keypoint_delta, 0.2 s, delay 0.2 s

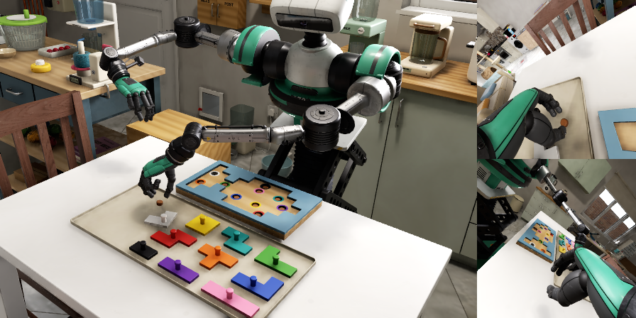R -285 574 1391, 20 96 -19, 70 -27 -66, 26, tips 15 26 124, 23 67 125, 7 67 125, -9 40 66, -21 39 59. L -203 695 1129, 0 100 0, 98 0 -18, 26, tips 15 -26 124, 23 -67 125, 6 -67 125, -10 -40 67, -21 -39 60. Base. Camera 737, 1 46 89, 100 -3 0

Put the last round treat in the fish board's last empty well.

R500500500497501503504499497t500500500i500500500m500500500r500500500l501500500 L499511499496501502505501499t500497500i500503500m500503500r500500500l500500500 B500500500
